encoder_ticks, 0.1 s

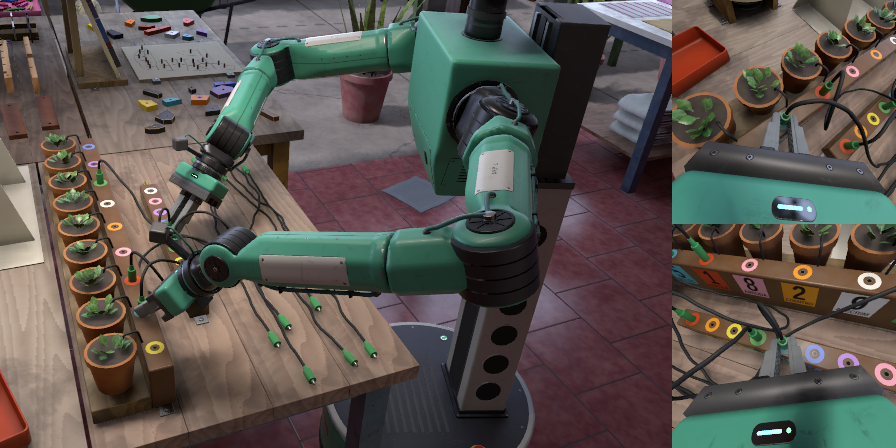R joints 76 15 -92 93 -135 50 46, 642 131 56, 50 50 -71, 71 -70 0, 13. L joints 104 75 -121 104 -97 26 8, 645 424 94, 66 -29 -69, -41 -91 -1, 12. Torso joints 592. Camera 465 1272 803, -11 -84 -54, -99 8 8
2916,2215,1000,3106,517,2614,2575,13,3227,2905,676,3231,943,2345,2135,12,592

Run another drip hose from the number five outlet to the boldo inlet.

2917,2216,1003,3111,517,2619,2576,26,3229,2908,682,3235,947,2355,2134,26,590
